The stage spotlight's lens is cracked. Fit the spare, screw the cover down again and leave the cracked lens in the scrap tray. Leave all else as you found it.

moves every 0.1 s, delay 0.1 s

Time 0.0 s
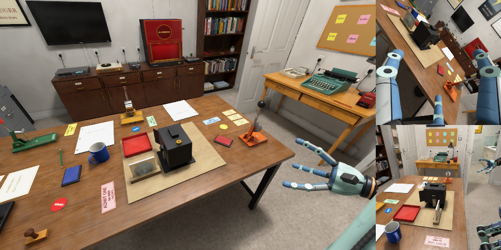C538 R596599327429524566560473575142t500418647i571541647m429541647e585519275

hold
B505500500
B518500500
B531500500
B537500500
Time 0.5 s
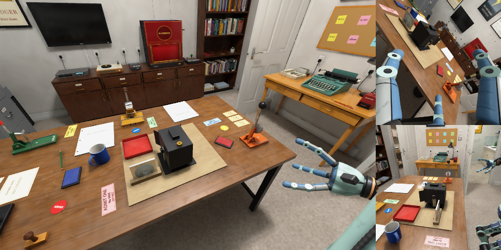C537 R596599327429523566561473575142t500418647i571541647m429541647e585520275

B531500500
B515500500
hold
hold
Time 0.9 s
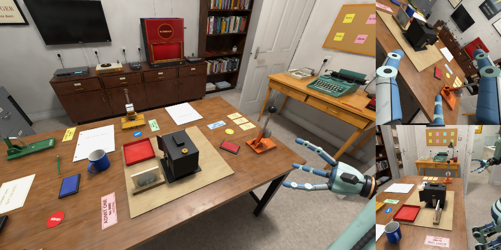C538 R596599326429524566560473575142t500418647i571541647m429541647e585519274

hold
hold
hold
hold
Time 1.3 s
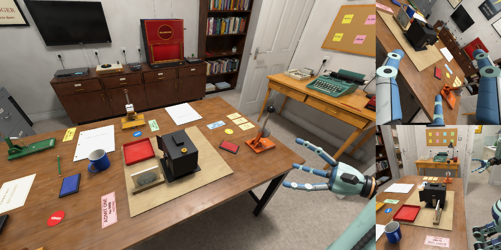C538 R596599327429524566560473575142t500418647i571541647m429541647e585519275

hold
hold
R489495504497501496500t500511500i491495500m509495500
R479491508492503492500t500512500i490494500m510494500
R472492509487506487500t500511500i491495500m509495500
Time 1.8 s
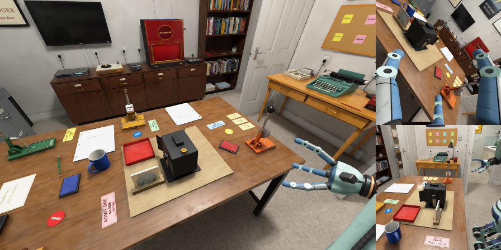C538 R594599327430526566560473575142t500421647i569540647m431540647e580518274

R472496510483509483500t500507499i491495499m509495499
R473499509481511481500t500506500i491495500m509495500
R475500508481513481500t500505500i491495500m509495500
R478500508484514483500t500506500i490494500m510494500
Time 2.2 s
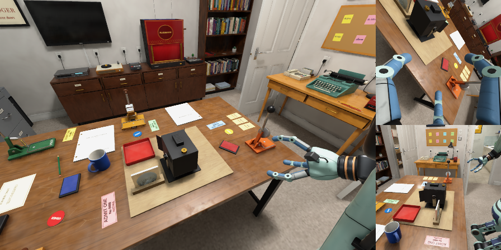C538 R583598332448557563564477573114t500434647i555532647m445532647e551511263

R486499505491510489500t500507500i490494500m510494500
R496499502t500508500i490494500m510494500
Rt500508500i490494500m510494500
Rt500508500i490494500m510494500
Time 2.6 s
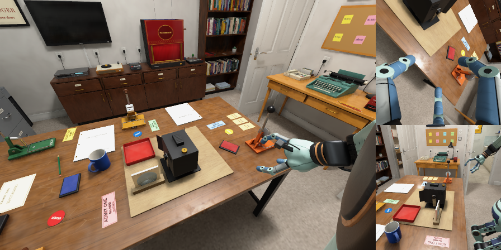C538 R577598334468574560570476567091t500442647i544525647m456525647e536511251

Rt500508500i490494500m510494500
Rt500508500i489494500m511494500
Rt500511500i489494500m511494500
Rt500512500i495497500m505497500
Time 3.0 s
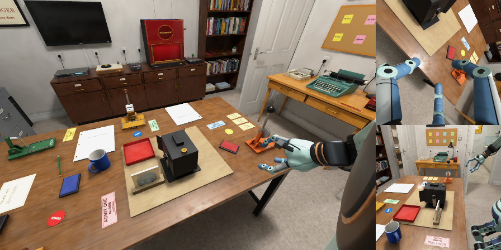C538 R577598334467573560570476568066t500452647i532519647m468519647e536511251

Rt500512500i495497500m505497500
Rt500512500
Rt500505498i491495497m509495497
Rt500516494i478487489m522487489
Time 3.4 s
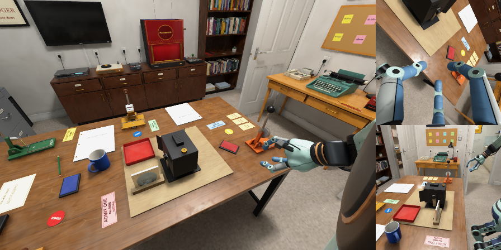C538 R577598334467573560570476568045t500467647i525514647m475514647e536511251

R499500501499500500500t500503500i501501500m499501500
R493502504495502504500t500500502
R485504508488504508500i512507505m488507505
R475506513480506512500
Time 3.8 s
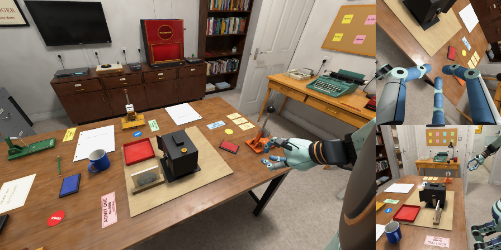C538 R576598335466574558571480567030t500474646i519511645m481511645e537511251

R468507518474508513500
R464506520471511511500
R462505519471513507500
R460504519472515503500
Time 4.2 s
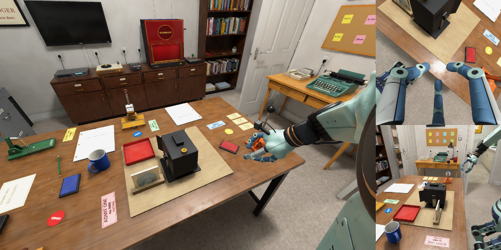C538 R562601341458585533580517558039t500472647i524514646m476514646e544511257

R459504519473517499500
R458504520476519495500
R457505519479520491500
R456506519483522488500
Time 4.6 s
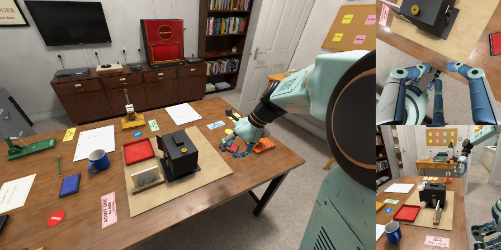C538 R545604349464593506591533526039t500472647i524514646m476514646e548512267

R453507519487524487500
R449510519492525486500
R447512518496525486500
R448513514500524488500
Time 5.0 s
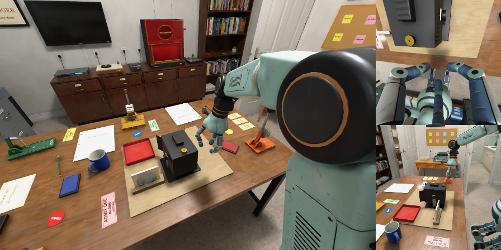C538 R524607357484599495598515487039t500472647i524514646m476514646e544517280

R452514511503521490500
R463512507503515493500
R476508504503510497500
R489504502502505499500
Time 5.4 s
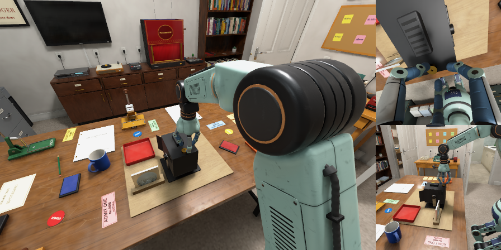C538 R505613363499600498591500458039t500472647i524514646m476514646e536522288

hold
hold
hold
hold
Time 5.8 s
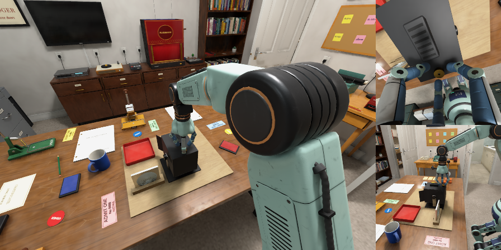C538 R502614363500600500589500454039t500472647i524514646m476514646e535523289

R501505494t500504499i496498499m504498499
R502511490t500516494i482489492m518489492
R502510493t500504499i495497499m505497499
R501508498t500515494i482489491m518489491
